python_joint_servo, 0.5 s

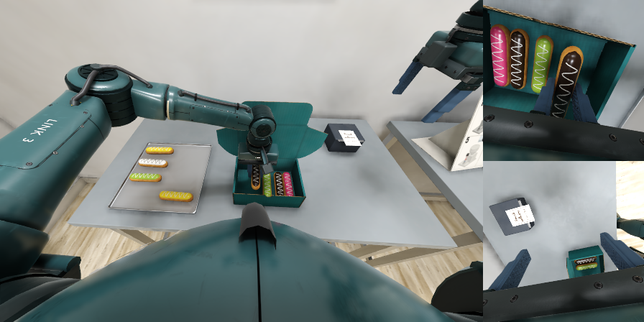R joints 125 57 -111 85 107 -100 -65, 479 -371 324, 1 0 -100, -100 0 -1, 110. L joints 92 9 -107 91 92 -73 81, 424 -20 81, -1 -1 -100, -1 100 -1, 27. Torso joints 449. Base. Head 4 50. Camera 106 5 522, 64 4 -77, 7 -100 0
right.servo_j([2.176, 1.001, -1.938, 1.480, 1.867, -1.748, -1.127])
right.gripper.move(0.110)
left.servo_j([1.599, 0.165, -1.872, 1.582, 1.604, -1.269, 1.417])
left.gripper.move(0.027)
torso.move(0.449)
base.move(0.000, 0.000, 0.000)
head.move(0.069, 0.874)

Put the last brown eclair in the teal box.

left.servo_j([1.486, 0.128, -1.925, 1.504, 1.514, -1.197, 1.410])
left.gripper.move(0.026)
